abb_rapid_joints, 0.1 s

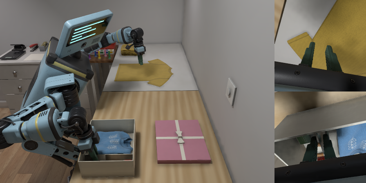R joints 127 145 -80 138 94 -87 10, 170 -548 855, 19 -7 -98, 29 96 -1, 15. L joints 134 35 -81 86 -83 98 -127, 590 182 940, 7 -10 -99, 0 100 -10, 26. Torso joints 277. Base. Camera 179 -1295 1581, 21 84 -50, 96 -27 -4
T_ROB_R: MoveAbsJ [127.0,144.5,-80.1,137.6,94.4,-87.0,9.8], vmax, fine, tool0;
T_ROB_R: g_MoveTo 15.0;
T_ROB_L: MoveAbsJ [134.2,34.8,-80.6,85.5,-83.0,98.2,-127.2], vmax, fine, tool0;
T_ROB_L: g_MoveTo 26.0;
Set_torso [277.4];
Set_base [0.0,0.0,0.0];

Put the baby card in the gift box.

T_ROB_R: MoveAbsJ [126.5,144.3,-78.2,137.3,95.9,-87.9,9.9], vmax, fine, tool0;
